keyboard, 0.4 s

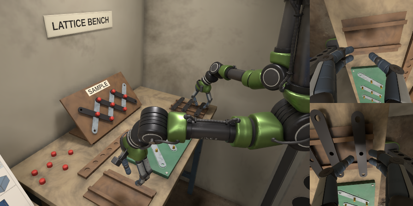R 302 572 1072, 3 100 -2, 88 -4 -46, 34, tips 0 -26 145, 12 25 146, -12 25 146. L -41 517 471, 1 100 0, -77 1 64, 35, tips 0 26 145, 12 -26 147, -12 -26 146. Base. Camera 613, 2 47 88, 100 -5 0

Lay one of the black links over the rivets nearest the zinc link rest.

R> f20 x5 thumb 0 3 0 index 0 -4 0 middle 0 -4 0 L> x1
